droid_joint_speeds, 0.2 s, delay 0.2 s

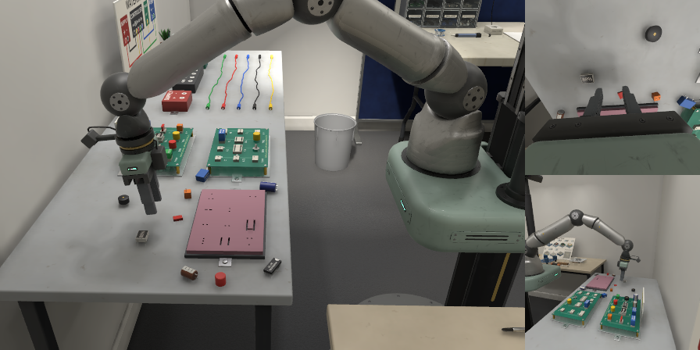R joints -21 53 -14 71 13 64 4, 643 146 56, -11 0 -99, 2 -100 0, 36. Torso joints 448. Base. Camera 409 906 559, 2 -87 -50, -100 -2 0

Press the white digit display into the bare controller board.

[-0.07, 0.06, 0.01, -0.05, 0.00, -0.10, 0.09, 0.68, 0.002, 0.000, 0.000, 0.00]
